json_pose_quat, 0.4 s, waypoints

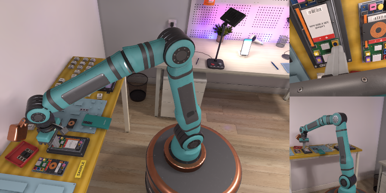R 604 391 36, 0 0 -100, -19 98 0, 0. Camera 64 769 809, 24 -70 -67, -95 -32 0
{"arm": {"position": [0.604, 0.391, 0.036], "rotation": [0.001, -0.096, 0.995, 0.001], "gripper": 0.000}}

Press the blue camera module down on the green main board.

{"arm": {"position": [0.602, 0.391, 0.020], "rotation": [0.000, -0.095, 0.995, -0.002]}}
